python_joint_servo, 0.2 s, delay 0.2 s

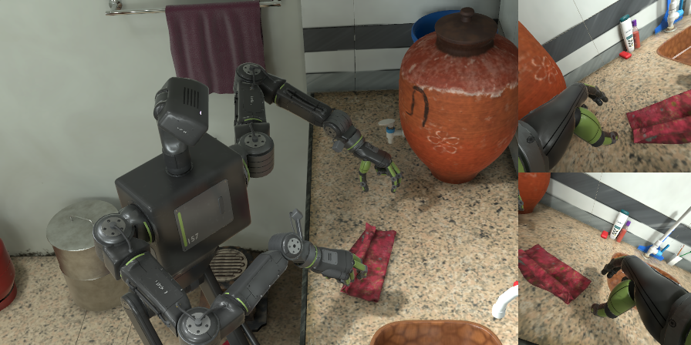R joints 75 3 -86 105 -137 61 -110, 360 217 1000, -9 30 -95, 73 67 14, 64, tips 15 7 125, 24 86 125, 6 87 125, -10 40 66, -22 40 59. L joints 83 146 -99 132 76 -30 33, 201 527 1001, 25 -13 -96, -80 -58 -13, 64, tips 15 -7 124, 24 -86 125, 7 -86 125, -10 -41 66, -21 -39 60. Torso joints 457. Camera 1301 -689 2413, -63 46 -63, 65 76 -10
right.servo_j([1.315, 0.045, -1.503, 1.832, -2.391, 1.071, -1.922])
right.gripper.move(0.064)
right.move_thumb(0.015, 0.007, 0.125)
right.move_index(0.024, 0.086, 0.125)
right.move_middle(0.006, 0.087, 0.125)
right.move_ring(-0.010, 0.040, 0.066)
right.move_little(-0.022, 0.040, 0.059)
left.servo_j([1.442, 2.547, -1.727, 2.306, 1.328, -0.529, 0.568])
left.gripper.move(0.064)
left.move_thumb(0.015, -0.007, 0.124)
left.move_index(0.024, -0.086, 0.125)
left.move_middle(0.007, -0.086, 0.125)
left.move_ring(-0.010, -0.041, 0.066)
left.move_little(-0.021, -0.039, 0.060)
torso.move(0.457)

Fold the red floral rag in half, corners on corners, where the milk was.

right.move_thumb(0.015, 0.008, 0.125)
right.move_index(0.024, 0.086, 0.126)
right.move_middle(0.006, 0.086, 0.125)
right.move_little(-0.021, 0.040, 0.059)
left.servo_j([1.437, 2.533, -1.744, 2.308, 1.320, -0.523, 0.553])
left.gripper.move(0.041)
left.move_thumb(0.015, -0.020, 0.124)
left.move_index(0.024, -0.074, 0.125)
left.move_middle(0.007, -0.074, 0.125)
left.move_ring(-0.010, -0.041, 0.065)
